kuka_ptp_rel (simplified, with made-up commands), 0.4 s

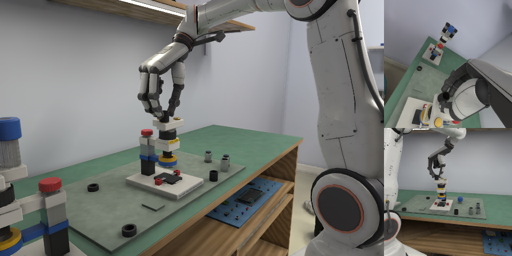R joints 4 11 83 0 113 -139, 549 92 247, 2 1 -100, -11 99 0, 21, tips 21 45 176, 34 88 178, 9 86 177, -14 57 93, -30 55 84. Torso joints 328. Base. Camera -117 462 359, 80 -56 -21, -57 -82 1

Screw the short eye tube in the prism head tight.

PTP_REL {A1 0.13, A2 -13.49, A3 15.75, A4 11.86, A5 -29.98, A6 39.71}
GRIP(3.9)
SET_thumb({thumb_x 0.4, thumb_y 3.9, thumb_z -0.9})
SET_index({index_x -0.3, index_y -2.1, index_z -0.3})
SET_middle({middle_x -0.3, middle_y -2.0, middle_z -0.4})
SET_ring({ring_x 0.1, ring_y 0.3, ring_z -5.1})
SET_little({little_x 0.6, little_y 1.1, little_z -3.9})
